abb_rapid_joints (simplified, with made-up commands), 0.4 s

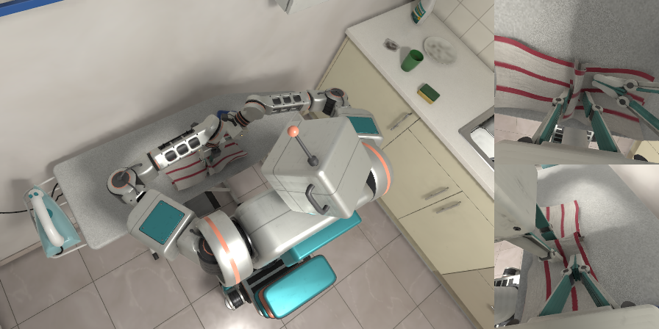R joints 71 29 -83 106 -110 58 -36, 476 60 901, -1 69 -72, 100 2 1, 0. L joints 75 27 -79 117 -145 124 47, 429 99 900, 1 1 -100, 6 -100 -1, 32. Torso joints 288. Camera -42 426 2141, 28 -34 -90, -50 -85 17
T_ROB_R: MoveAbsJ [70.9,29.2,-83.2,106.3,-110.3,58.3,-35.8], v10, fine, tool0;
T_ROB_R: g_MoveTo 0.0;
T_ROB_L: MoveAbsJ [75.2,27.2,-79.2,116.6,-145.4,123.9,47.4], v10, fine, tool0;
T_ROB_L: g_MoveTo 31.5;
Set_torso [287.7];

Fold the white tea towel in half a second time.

T_ROB_R: MoveAbsJ [70.7,28.7,-83.7,105.6,-110.5,58.5,-36.0], v20, fine, tool0;
T_ROB_L: MoveAbsJ [75.0,26.3,-80.0,115.4,-145.5,123.9,47.3], v20, fine, tool0;
T_ROB_L: g_MoveTo 28.3;
Set_torso [286.6];
